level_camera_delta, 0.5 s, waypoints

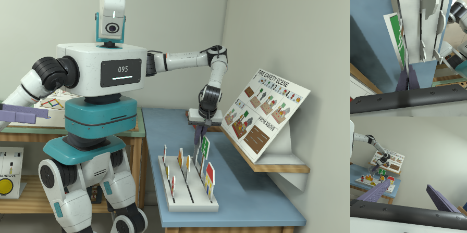R -336 295 855, 99 7 12, 14 -21 -97, 128. L 142 506 1326, -7 88 46, -99 0 -14, 5. Base. Camera 639, 3 29 96, 100 -9 0

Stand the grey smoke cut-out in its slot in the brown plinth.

R500500500500500500500 L501468504500500500495 B500500500
